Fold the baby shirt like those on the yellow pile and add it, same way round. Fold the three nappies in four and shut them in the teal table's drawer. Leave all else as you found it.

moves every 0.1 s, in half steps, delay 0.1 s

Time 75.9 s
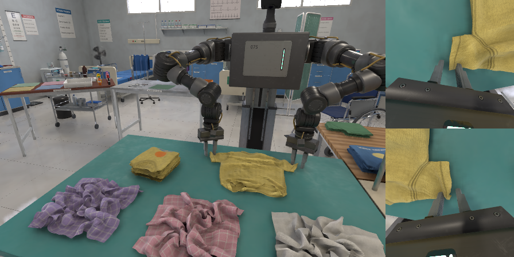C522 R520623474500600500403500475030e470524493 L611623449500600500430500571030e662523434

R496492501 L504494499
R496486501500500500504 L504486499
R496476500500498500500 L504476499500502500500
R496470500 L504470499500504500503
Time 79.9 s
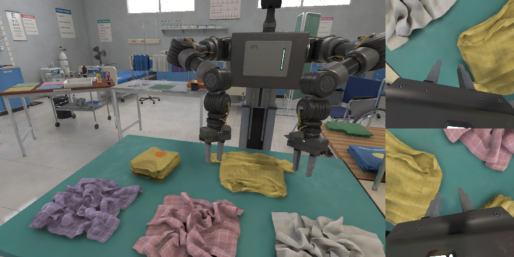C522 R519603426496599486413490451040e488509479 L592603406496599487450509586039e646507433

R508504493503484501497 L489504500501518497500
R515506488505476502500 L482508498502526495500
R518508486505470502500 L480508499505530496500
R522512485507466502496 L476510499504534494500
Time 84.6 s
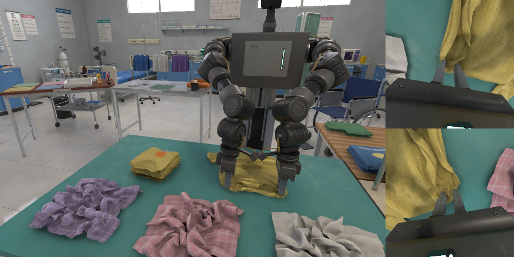C522 R532622415500600500473500404017e520524470 L577622406500600500527500596022e618523442

hold
hold
hold
R500500500500502500497 L501500502500500500495
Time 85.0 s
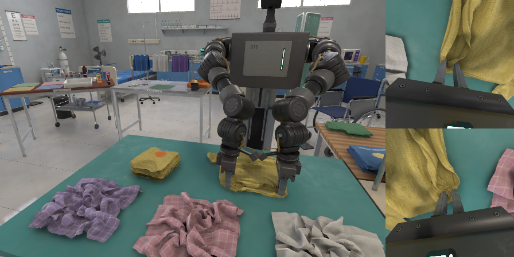C522 R532622415500600500474500403013e520524470 L577622405500600500526500596018e618523442

hold
R500500500
hold
R500500500500498500497 L500500500500500500497
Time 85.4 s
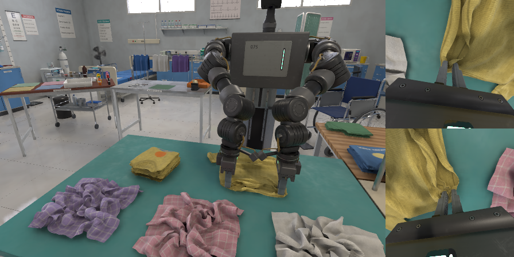C522 R532622415500600500473500404010e520524470 L577622406500600500527500596013e618523442

R500500500500498500506 L500500500500500500497
hold
hold
hold
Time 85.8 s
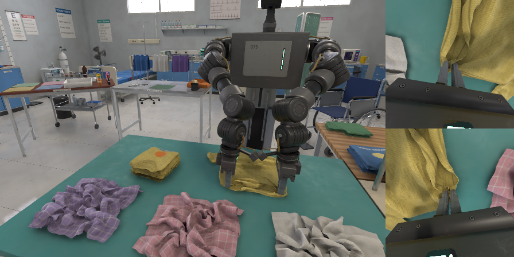C522 R532622415500600500474500403006e520524470 L577622406500600500527500596010e618523442

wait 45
R500500500500500500497 L500500500500500500497
hold
hold
R500500500500500500508 L500500500500500500504
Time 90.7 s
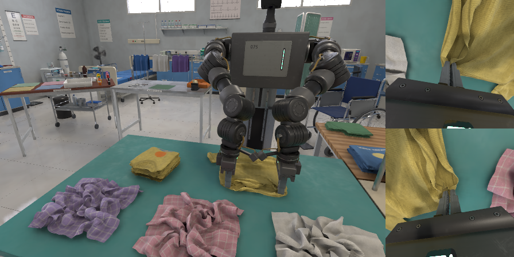C522 R532622415500600500474500403002e520524470 L577622406500600500527500596004e618523442

hold
hold
R501498502498502501495 L500500500500500500495
hold
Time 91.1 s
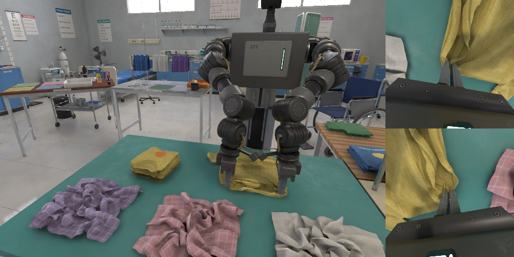C522 R532622415500600500474500403004e520524470 L577622406500600500526500596005e618523442

R498498501500500500500
hold
hold
hold
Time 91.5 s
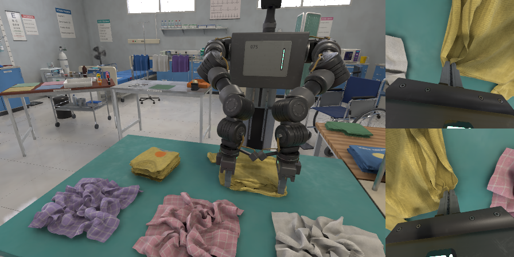C522 R532622415500600500474500404002e520524470 L577622406500600500526500596003e618523442

hold
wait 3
R500496500498502501500 L500494500
R500490500 L502490499500498500500
R498484501498504501500 L502484499498496501500
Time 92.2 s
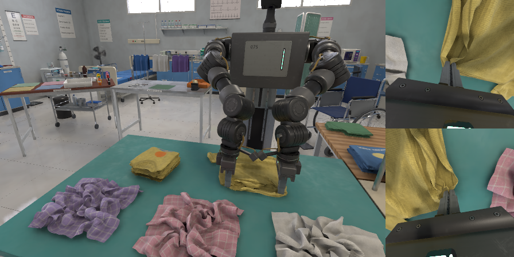C522 R532622415500600500473500404002e519523470 L577622405500600500526500596003e618523442

R496480501498506501500 L502482499498494501500
R496478501498508501500 L504478499496494501500
R494478500496508501500 L504478499496492501500
R494480500496508500500 L506478498496490501500
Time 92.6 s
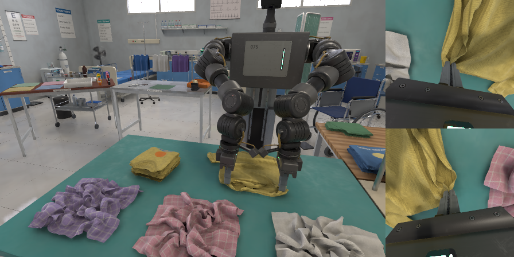C522 R531618416499600498470498405002e516521470 L577618405499600498523502597003e620521441

R494482500496510500500 L503482497498490501500
R492484501497512499500 L504484494498488501500
R491484499498514501500 L504486494496486501500
R487486499496516501500 L505486491496484501500
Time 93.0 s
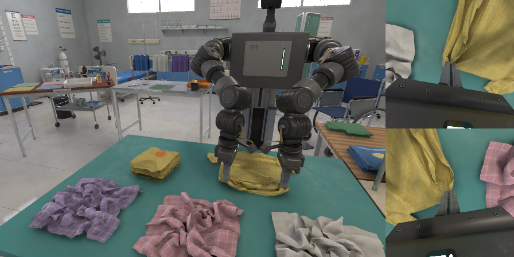C522 R530615416499600496463496407002e512518470 L578615404499600496516504599003e623518440

R484488498496520501500 L506488489496480501500
R483488496496524500500 L507488486496476501500
R483488496496526500500 L507488484494474502500
R481490495494526500500 L507488484495474504500
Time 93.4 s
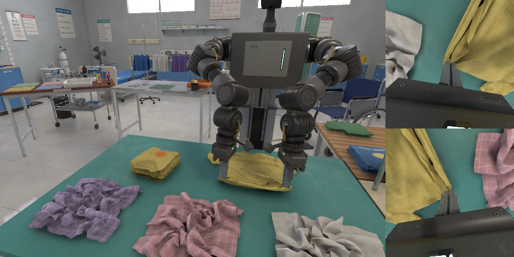C522 R527613415498600494451494413002e509517471 L579613402498600494503506600003e625517439

R481490495494528500500 L506490483495472504500
R480490493495528498500 L508490482497472503500
R480490493495528498500 L505492481497472503500
R481494490495526498500 L503492481495474504500
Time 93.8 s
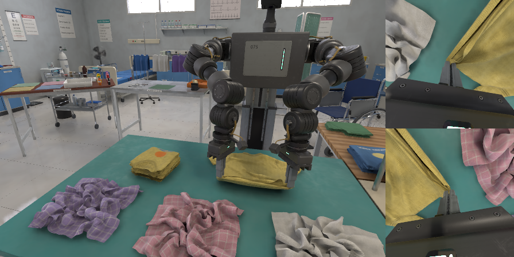C522 R524611414497600491437491423002e505516472 L580611399497600491485509599003e628517438

R484494491493524498500 L503494481495474504500
R486496491494522500500 L504496483495478504500
R488496492496520500500 L502498484497480503500
R492500490496518500500 L501500487495482504500
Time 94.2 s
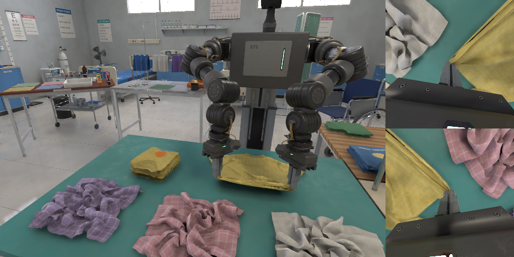C522 R521610412497599487426489434002e502516473 L581610396496599488470511595003e629517437

R494504490496516500500 L499504487494484502500
R493510488494516500500 L499508487494486502500
R493512488494514500500 L499512486494486502500
R493514488494514500500 L499514486495486504500
